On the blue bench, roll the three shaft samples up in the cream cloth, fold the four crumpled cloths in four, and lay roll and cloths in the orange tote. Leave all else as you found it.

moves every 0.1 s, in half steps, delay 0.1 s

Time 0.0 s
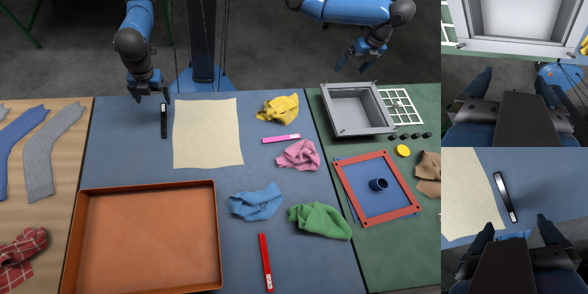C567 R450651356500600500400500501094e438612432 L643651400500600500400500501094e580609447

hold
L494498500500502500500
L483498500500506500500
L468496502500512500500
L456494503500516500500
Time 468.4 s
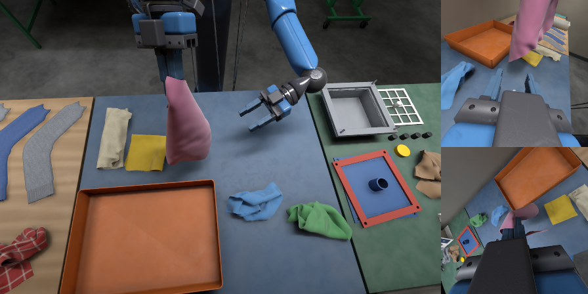C567 R483582311508582444411531534005e454589396 L527632325417534457454500589051e550590423

R503500501509524473500
R503500501509522473500
R501502502509522473500
R500502500510522472500
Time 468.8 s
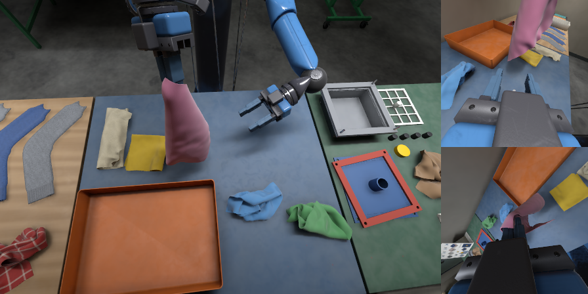C567 R483582311514583447425544549005e453589395 L527632325417534457454500589051e550590423

R503502501510520472500
R504502500510520472500
R503502501512520471500
R503500501512518471500
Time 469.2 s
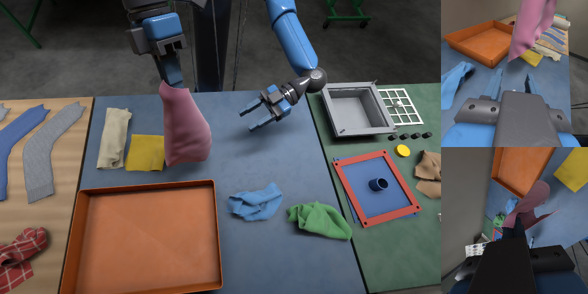C567 R484583311524584451444553564005e452589395 L527632325417534457454500589051e550590423

R504500499512518471500
R504500499512518471500
R503500501512516471500
R503500501512516471500
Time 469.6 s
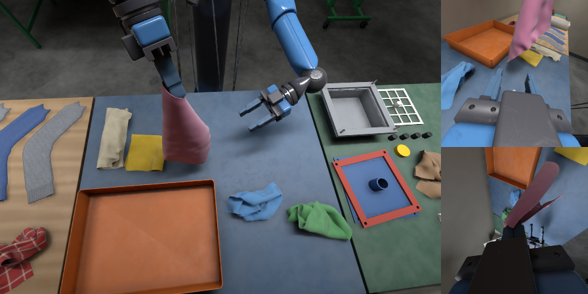C567 R485583311535582454466557575005e450589395 L527632325417534457454500589051e550590423

R502500499511516474500
R502500499510514477500
R502500499508510482500
R503500501506508487500
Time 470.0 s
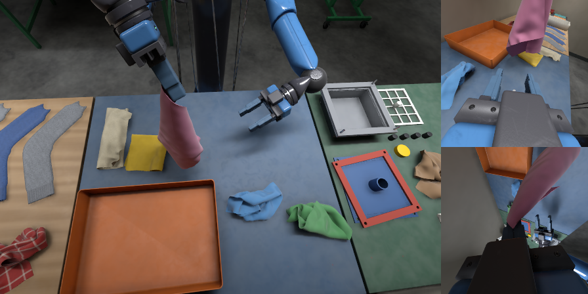C567 R485583311546578457485555582005e448589396 L527632326417534457454500589051e550590423

R502500499504506490500
R500498500503504492500
hold
R500500500
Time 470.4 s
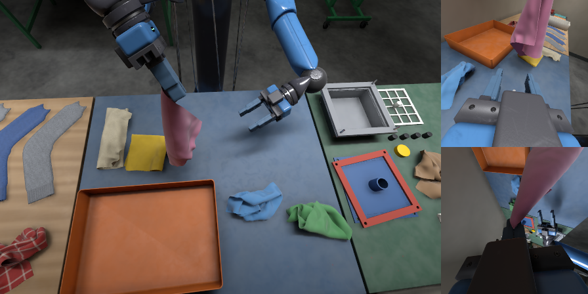C567 R485583311549576457492553584005e448589397 L527632325417534457454500589051e550590423

hold
hold
hold
hold
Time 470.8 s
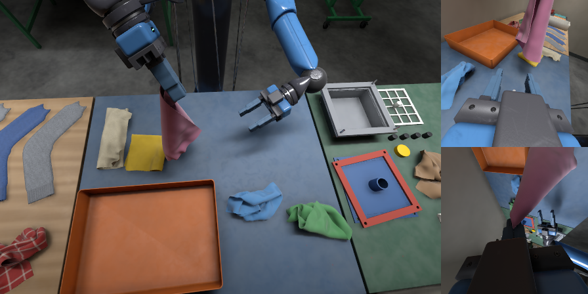C567 R485583311549576457492553584005e448589397 L527632325417534457454500589051e550590423

hold
hold
hold
hold
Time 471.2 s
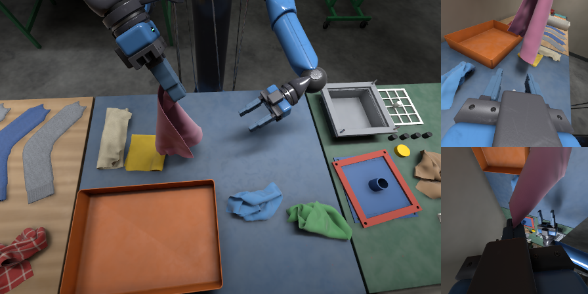C567 R485583311549576457492553584005e448589397 L527632325417534457454500589051e550590423

hold
hold
hold
hold
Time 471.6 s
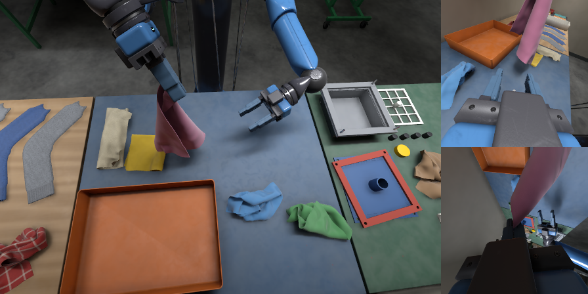C567 R485583311549576457492553584005e448589397 L527632325417534457454500589051e550590423

hold
hold
hold
hold
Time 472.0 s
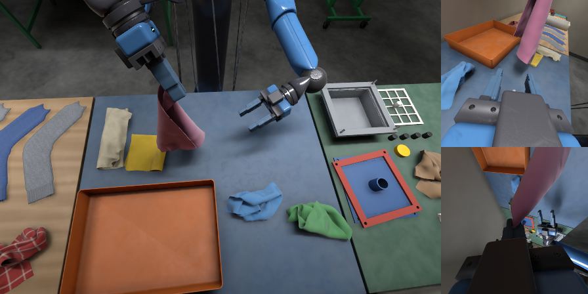C567 R485583311549576457492553584005e448589397 L527632325417534457454500589051e550590423

hold
hold
hold
hold
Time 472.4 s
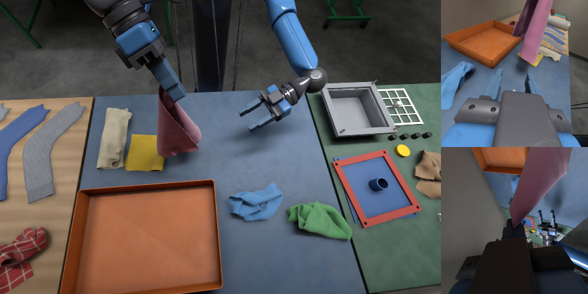C567 R485583311549576457492553584005e448589397 L527632325417534457454500589051e550590423

hold
hold
hold
hold
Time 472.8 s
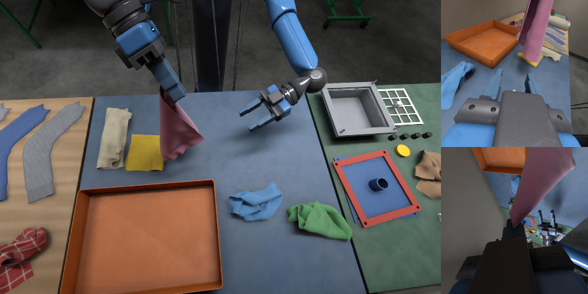C567 R485583311549576457492553584005e448589397 L527632325417534457454500589051e550590423

hold
hold
hold
hold
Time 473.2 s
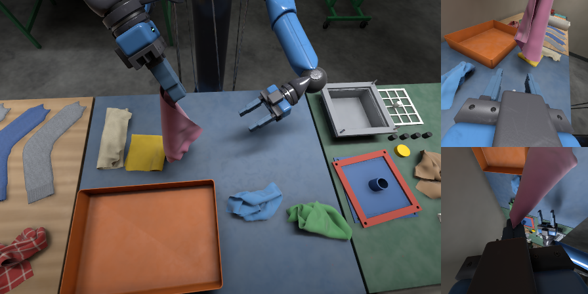C567 R485583311549576457492553584005e448589397 L527632325417534457454500589051e550590423

hold
hold
hold
hold
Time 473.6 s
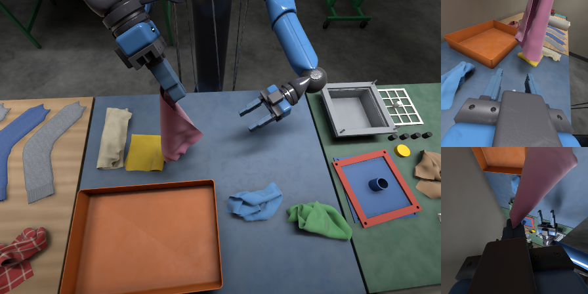C567 R485583311549576457492553584005e448589397 L527632325417534457454500589051e550590423

hold
hold
hold
hold
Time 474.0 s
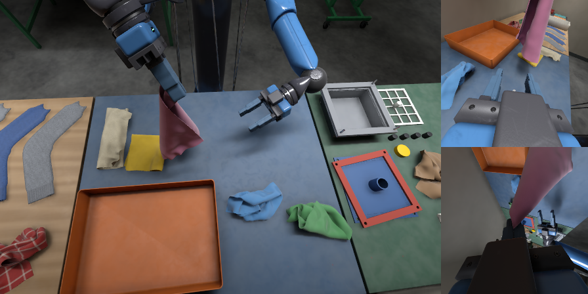C567 R485583311549576457492553584005e448589397 L527632325417534457454500589051e550590423

hold
hold
hold
hold
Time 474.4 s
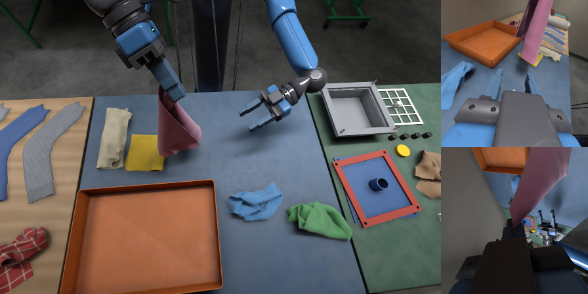C567 R485583311549576457492553584005e448589397 L527632325417534457454500589051e550590423

hold
hold
hold
hold
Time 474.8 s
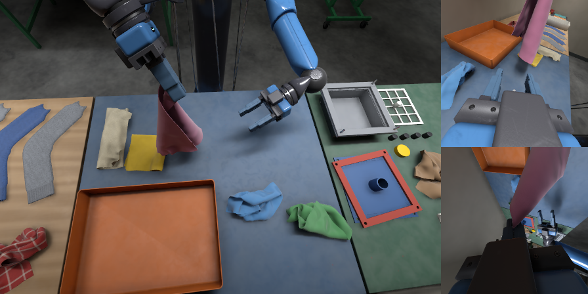C567 R485583311549576457492553584005e448589397 L527632325417534457454500589051e550590423

hold
hold
hold
hold
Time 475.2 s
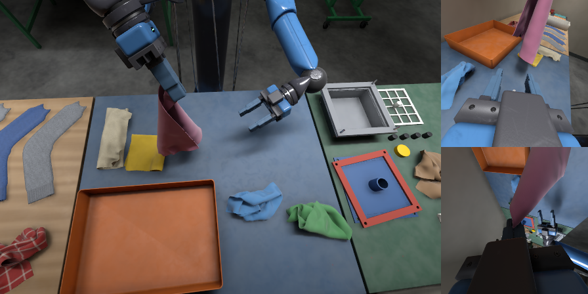C567 R485583311549576457492553584005e448589397 L527632325417534457454500589051e550590423

hold
hold
hold
hold
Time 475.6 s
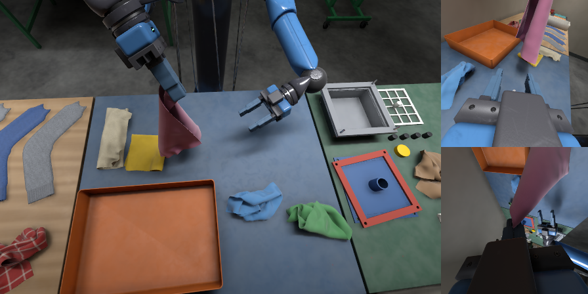C567 R485583311549576457492553584005e448589397 L527632325417534457454500589051e550590423

hold
hold
hold
hold
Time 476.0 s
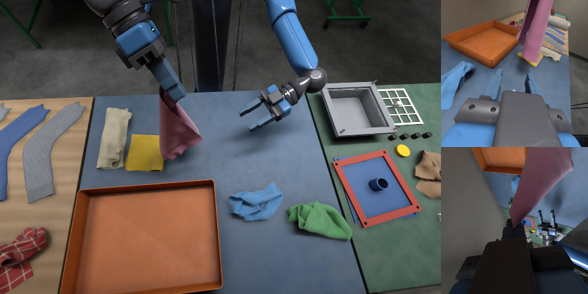C567 R485583311549576457492553584005e448589397 L527632325417534457454500589051e550590423

hold
hold
hold
hold
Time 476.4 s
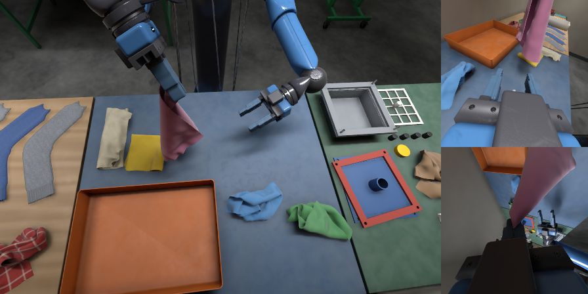C567 R485583311549576457492553584005e448589397 L527632325417534457454500589051e550590423

hold
hold
hold
hold
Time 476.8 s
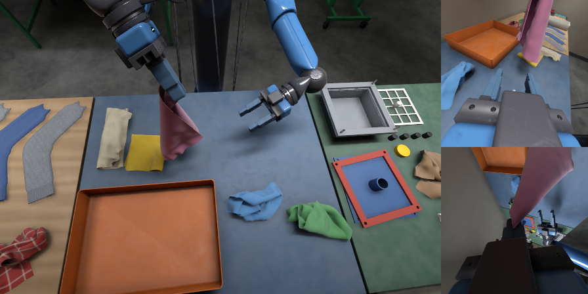C567 R485583311549576457492553584005e448589397 L527632325417534457454500589051e550590423

hold
hold
hold
hold
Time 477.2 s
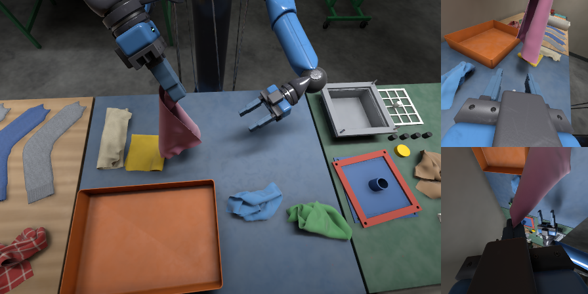C567 R485583311549576457492553584005e448589397 L527632325417534457454500589051e550590423

hold
hold
hold
hold
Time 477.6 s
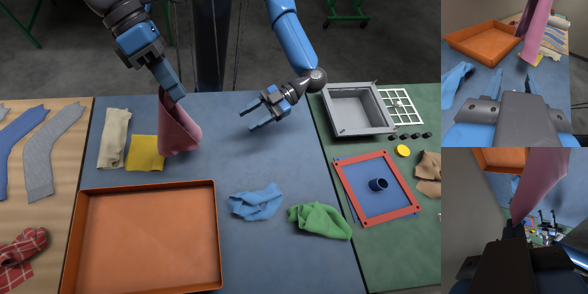C567 R485583311549576457492553584005e448589397 L527632325417534457454500589051e550590423

hold
hold
hold
hold
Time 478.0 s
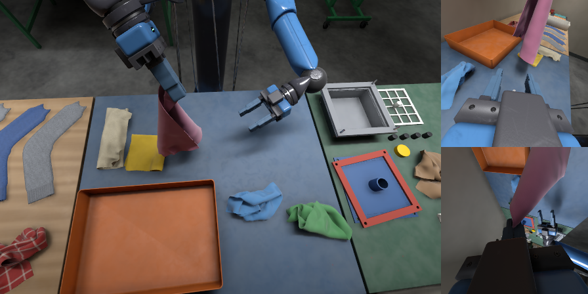C567 R485583311549576457492553584005e448589397 L527632325417534457454500589051e550590423

hold
hold
hold
hold
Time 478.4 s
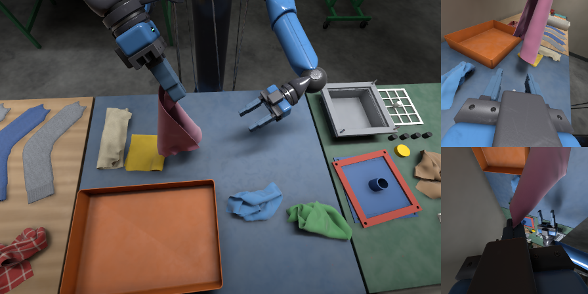C567 R485583311549576457492553584005e448589397 L527632325417534457454500589051e550590423

hold
hold
hold
hold
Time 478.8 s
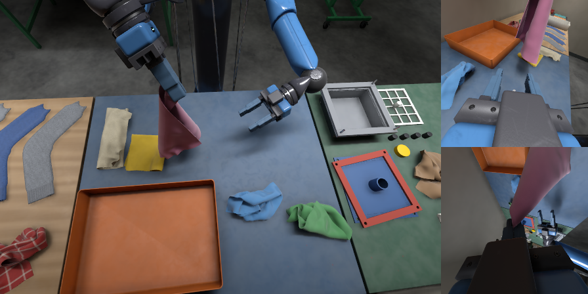C567 R485583311549576457492553584005e448589397 L527632325417534457454500589051e550590423

hold
L495498498
L490498496
L484496491499500503500
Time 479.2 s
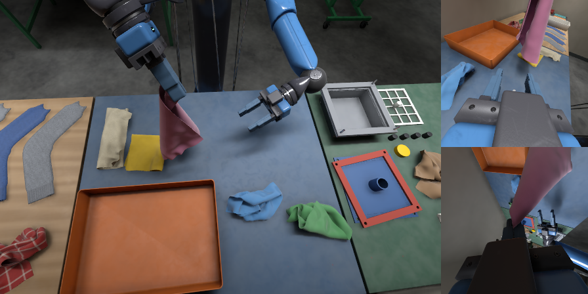C567 R485583311549576457492553584005e448589397 L526632325417534457454500589051e550590423

L478494487
L470494484500500504500
L461492479498500505500
L454490476496500506500
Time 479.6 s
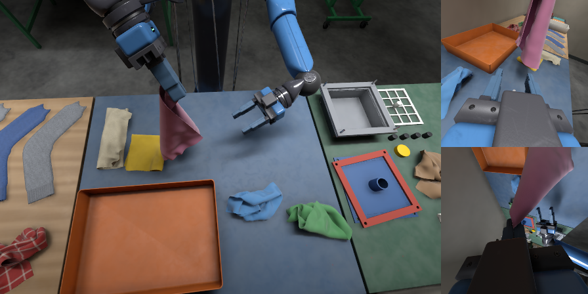C567 R485583311549576457492553584005e448589397 L520631322416532457454500589051e551590422

L450488473496500506500
L448488471496500506500
L446490472498500505497
L446492472498500505500
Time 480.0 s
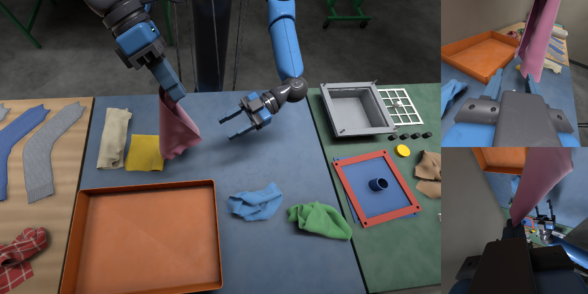C567 R485583311549576457492553584005e448589397 L509629316414527456454500589051e553591419

L448498471
L453504474499500503500
L460508480498500501497
L468508485
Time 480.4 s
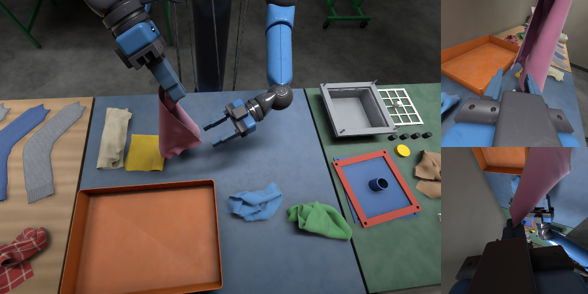C567 R485583311549576457492553584005e448589397 L497629310414524456455500589045e553591412

L476506488
L483504490
L489502494
L495502498
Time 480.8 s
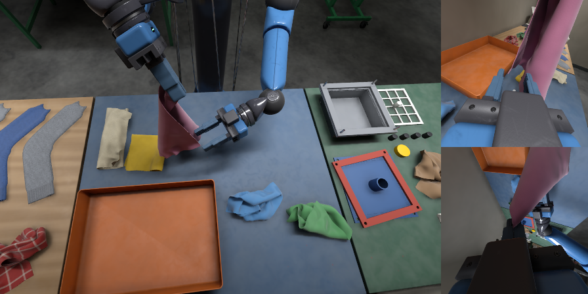C567 R485583311549576457492553584005e448589397 L493630307414524456455500589045e553591409

L498500501
hold
hold
hold
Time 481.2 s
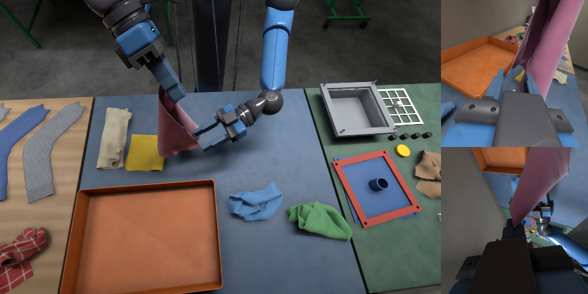C567 R485583311549576457492553584005e448589397 L492630307414524456455500589045e553591409

hold
hold
hold
hold
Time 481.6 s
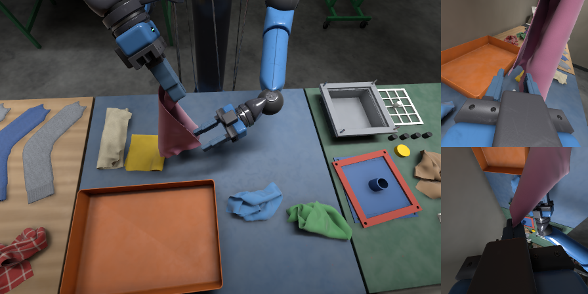C567 R485583311549576457492553584005e448589397 L492630307414524456455500589045e553591409

hold
hold
hold
hold
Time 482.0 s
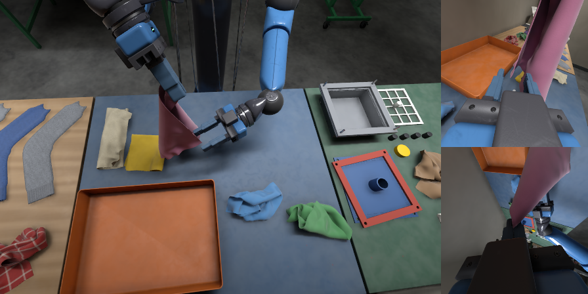C567 R485583311549576457492553584005e448589397 L492630307414524456455500589045e553591409

hold
hold
hold
hold
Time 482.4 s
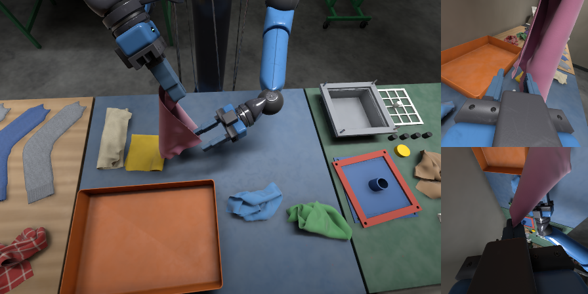C567 R485583311549576457492553584005e448589397 L492630307414524456455500589045e553591409

hold
hold
hold
hold
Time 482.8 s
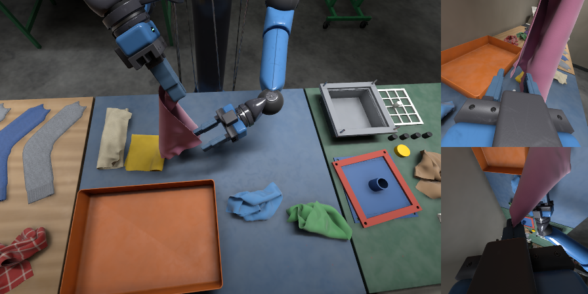C567 R485583311549576457492553584005e448589397 L492630307414524456455500589045e553591409

hold
hold
hold
hold
hold
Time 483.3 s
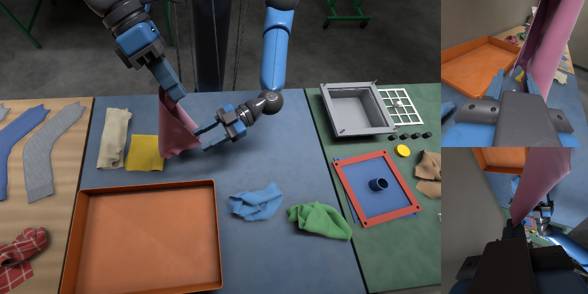C567 R485583311549576457492553584005e448589397 L492630307414524456455500589045e553591409

hold
hold
hold
hold
hold
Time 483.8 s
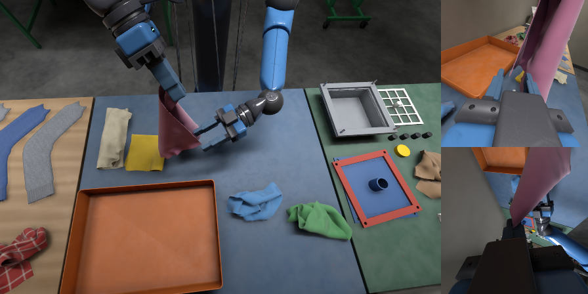C567 R485583311549576457492553584005e448589397 L492630307414524456455500589045e553591409

hold
hold
hold
hold
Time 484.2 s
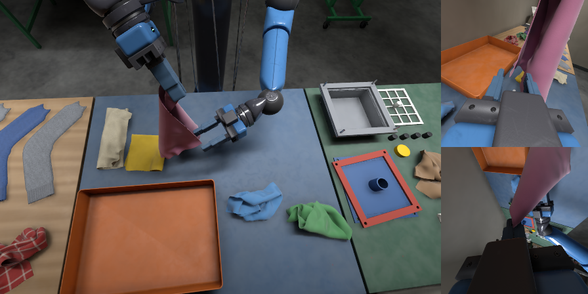C567 R485583311549576457492553584005e448589397 L492630307414524456455500589045e553591409

hold
hold
hold
hold
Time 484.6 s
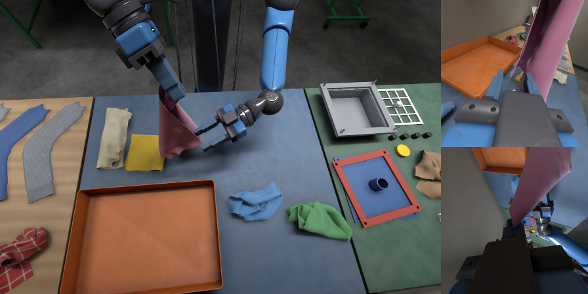C567 R485583311549576457492553584005e448589397 L492630307414524456455500589045e553591409

hold
hold
hold
hold
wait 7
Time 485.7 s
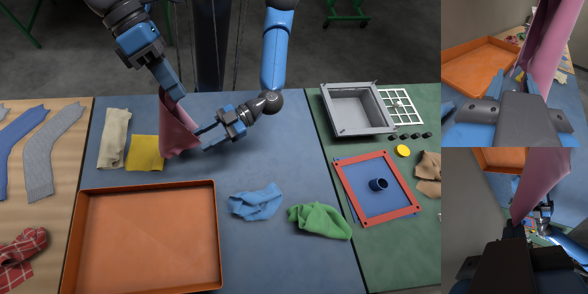C567 R485583311549576457492553584005e448589397 L492630307414524456455500589045e553591409

hold
hold
hold
hold
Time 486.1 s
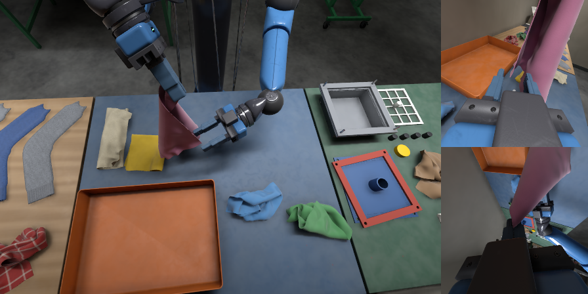C567 R485583311549576457492553584005e448589397 L492630307414524456455500589045e553591409

hold
hold
hold
hold
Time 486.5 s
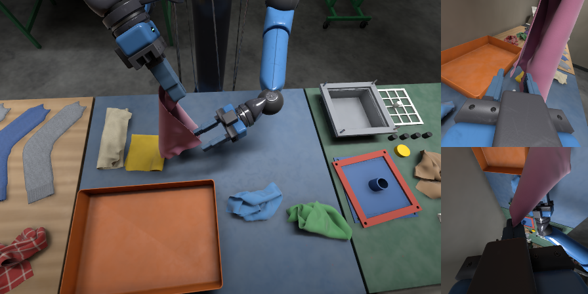C567 R485583311549576457492553584005e448589397 L492630307414524456455500589045e553591409

hold
L500500500500500500497
L499500498500502500494
L501498497
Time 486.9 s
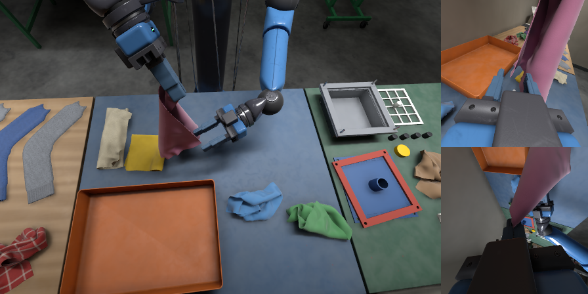C567 R485583311549576457492553584005e448589397 L492630307414524456455500589045e553591409

L501498497500504500500
L501500497500506500494
L502500495500506500490
L498500494500506500500
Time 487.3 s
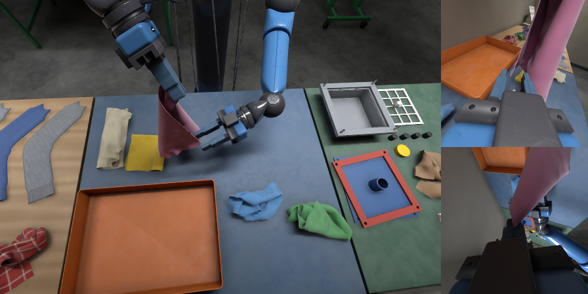C567 R485583311549576457492553584005e448589397 L492630307412524459458501591029e552591407

L493498494500508500500
L491498495500508500500
L492498497502506499500
hold
